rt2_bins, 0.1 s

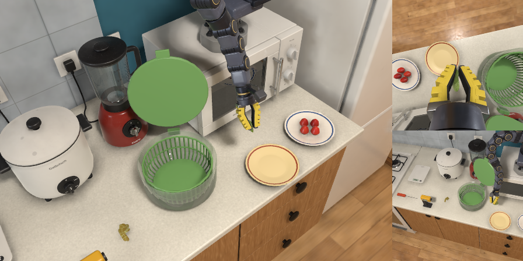R 171 330 229, 9 45 -89, 95 -30 -5, 1. Camera 697 859 992, -37 -58 -73, -80 59 -6

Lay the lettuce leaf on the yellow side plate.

0 114 135 125 132 126 140 255
